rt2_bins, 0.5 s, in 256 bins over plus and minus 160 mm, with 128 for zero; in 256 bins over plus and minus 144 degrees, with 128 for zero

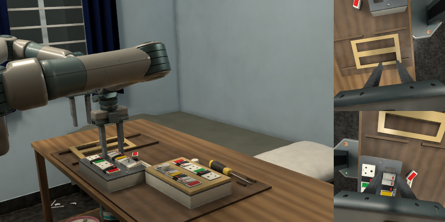R 511 71 70, 0 0 -100, 100 -1 0, 55. L 508 342 135, 0 0 -100, -100 2 0, 50. Base. Camera -80 -1215 544, 53 81 -23, 83 -56 -6

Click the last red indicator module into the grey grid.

0 127 95 158 128 128 128 146 142 86 137 128 128 138 156 128 128 128
